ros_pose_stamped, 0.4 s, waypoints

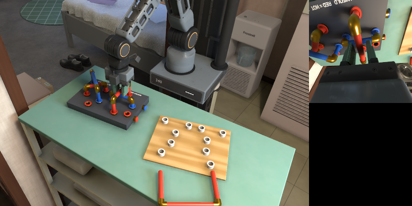R 481 -44 969, 1 1 -100, -13 99 1, 30. Base. Camera 1108 490 1623, -64 -39 -66, -54 84 3
pose: {position: {x: 0.4810, y: -0.0442, z: 0.9688}, orientation: {x: -0.063, y: 0.998, z: 0.004, w: 0.005}}
gripper: {position: 0.0299}
base: {forward: 0.0000, left: 0.0000, turn_left: 0.000}

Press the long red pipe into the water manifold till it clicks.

pose: {position: {x: 0.4999, y: -0.0134, z: 1.0046}, orientation: {x: -0.081, y: 0.997, z: 0.009, w: 0.017}}
gripper: {position: 0.0359}
base: {forward: 0.0001, left: 0.0000, turn_left: 0.000}
